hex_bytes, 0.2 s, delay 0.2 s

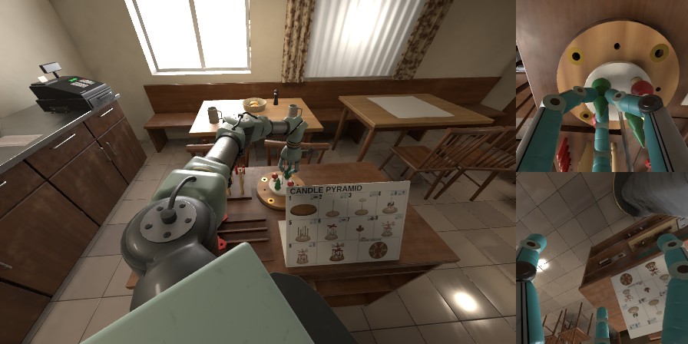R 426 280 -46, 0 100 0, -56 0 83, 142, tips 0 -82 147, 71 41 147, -71 41 147. L 146 559 638, -2 100 3, 62 4 -79, 11, tips 0 13 146, 13 -7 146, -12 -7 146. Base. Head 56 41. Camera 671, 0 66 75, 100 0 0

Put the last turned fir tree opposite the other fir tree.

8008008008008008000008008008008008008008008008008057FD80D800800800FFF800800800800800800800800800800800800800800
